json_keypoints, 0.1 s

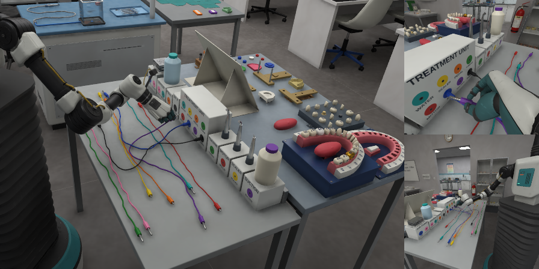R 353 -608 98, 52 -27 -81, -46 -89 0, 0, tips 15 35 124, 17 57 125, 7 45 63, -10 44 56, -22 42 51. Base. Camera -1025 -1059 1022, 80 18 -57, 28 -96 9
{"arm": {"points": [290.5, -576.2, 195.5, 357.8, -599.3, 98.3, 348.5, -617.5, 98.4], "thumb": [15.3, 35.4, 123.9], "index": [16.6, 56.6, 124.9], "middle": [6.6, 45.1, 62.6], "ring": [-10.3, 43.5, 55.7], "little": [-22.2, 41.9, 50.5]}, "base": [0.0, 0.0, 0.000]}

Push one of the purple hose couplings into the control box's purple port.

{"arm": {"points": [280.1, -598.9, 181.4, 342.9, -633.7, 84.7, 331.0, -649.8, 84.8], "thumb": [16.2, 45.4, 120.5], "index": [18.1, 47.3, 121.5], "middle": [6.6, 45.2, 62.6], "ring": [-10.5, 43.3, 55.8], "little": [-21.9, 41.9, 50.4]}}
